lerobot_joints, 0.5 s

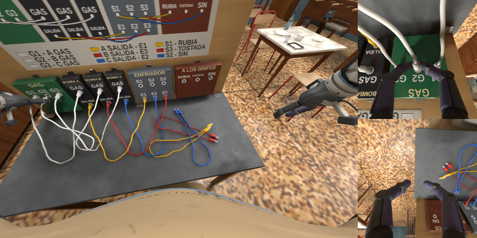R joints 143 61 -126 128 -77 16 54, 342 -363 241, 20 4 -98, -17 99 0, 27, tips 0 -22 146, 0 21 146. L joints 114 87 -122 87 -37 -4 6, 474 626 170, 69 9 -72, -14 99 0, 10, tips 0 11 145, 0 -15 146. Torso joints 527. Base. Head 0 54. Camera 91 1 567, 59 0 -81, 0 -100 0
{"right_j1.pos": 143.3, "right_j2.pos": 60.6, "right_j3.pos": -125.9, "right_j4.pos": 128.3, "right_j5.pos": -76.9, "right_j6.pos": 16.1, "right_j7.pos": 53.9, "right_grip.pos": 21, "right_thumb_x.pos": 0.0, "right_thumb_y.pos": -22.4, "right_thumb_z.pos": 146.1, "right_index_x.pos": 0.0, "right_index_y.pos": 20.8, "right_index_z.pos": 146.3, "left_j1.pos": 113.7, "left_j2.pos": 87.2, "left_j3.pos": -121.9, "left_j4.pos": 86.9, "left_j5.pos": -36.8, "left_j6.pos": -4.0, "left_j7.pos": 6.4, "left_grip.pos": 8, "left_thumb_x.pos": 0.0, "left_thumb_y.pos": 11.3, "left_thumb_z.pos": 145.1, "left_index_x.pos": 0.0, "left_index_y.pos": -15.0, "left_index_z.pos": 145.8, "t1.pos": 526.9, "forward.pos": 0.0, "left.pos": 0.0, "turn_left.pos": 0.0, "pan.pos": -0.1, "tilt.pos": 54.1}

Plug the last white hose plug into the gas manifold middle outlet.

{"right_j1.pos": 143.4, "right_j2.pos": 60.7, "right_j3.pos": -125.8, "right_j4.pos": 128.4, "right_j5.pos": -76.9, "right_j6.pos": 16.1, "right_j7.pos": 54.0, "right_grip.pos": 21, "right_thumb_x.pos": 0.0, "right_thumb_y.pos": -22.0, "right_thumb_z.pos": 145.7, "right_index_x.pos": 0.0, "right_index_y.pos": 21.2, "right_index_z.pos": 146.0, "left_j1.pos": 113.2, "left_j2.pos": 82.1, "left_j3.pos": -121.6, "left_j4.pos": 79.3, "left_j5.pos": -40.3, "left_j6.pos": 2.3, "left_j7.pos": 4.8, "left_grip.pos": 0, "left_thumb_x.pos": 0.0, "left_thumb_y.pos": -14.7, "left_thumb_z.pos": 130.1, "left_index_x.pos": 0.0, "left_index_y.pos": 27.0, "left_index_z.pos": 117.8, "t1.pos": 526.9, "forward.pos": 0.0, "left.pos": -0.1, "turn_left.pos": 0.0, "pan.pos": -0.1, "tilt.pos": 54.0}
